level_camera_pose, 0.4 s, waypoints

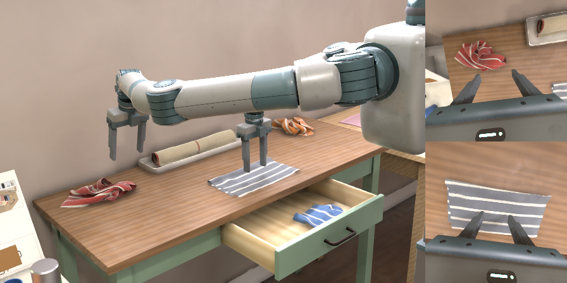R 124 714 1679, 1 100 0, 77 0 63, 69. L -308 593 1551, -16 97 19, 77 0 63, 90. Base. Camera 1622, -1 34 94, 100 4 0
R531679670501600500577500563069 L423648638484597519577500563090 B500500500

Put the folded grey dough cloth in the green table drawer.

R531687670500600500578500563069
